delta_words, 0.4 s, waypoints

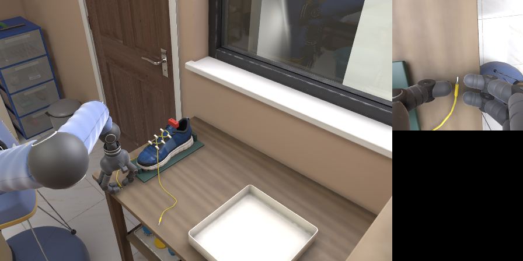R -315 954 942, 0 100 1, -81 0 -58, 17, tips 0 -21 159, 15 19 160, -15 19 161. Base. Camera 961, -1 59 81, 100 2 0

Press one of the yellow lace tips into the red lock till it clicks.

R left 11 up 15 away 15 open 1t500500500i500501500m500501500 B500500500
